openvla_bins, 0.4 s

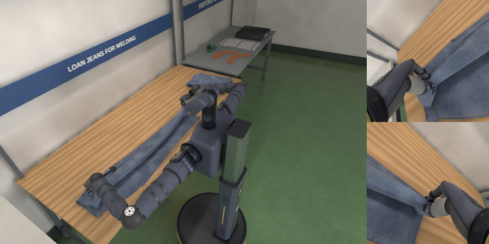R 10 -117 1860, 4 77 63, -84 -31 44, 1, tips 17 36 125, 22 52 126, 6 52 126, -12 48 122, -28 49 109. L -477 382 1306, 4 77 63, 74 40 -54, 0, tips 16 -39 125, 21 -54 127, 6 -53 126, -13 -47 122, -28 -49 109. Base. Camera 1184, -4 -77 -63

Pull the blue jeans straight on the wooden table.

140 149 136 128 128 128 0 128 128 128 128 128 128 128 128 128 128 128 128 128 128 128 132 142 137 128 131 131 0 128 128 128 128 128 128 128 128 128 128 128 128 128 128 128 128 128 128
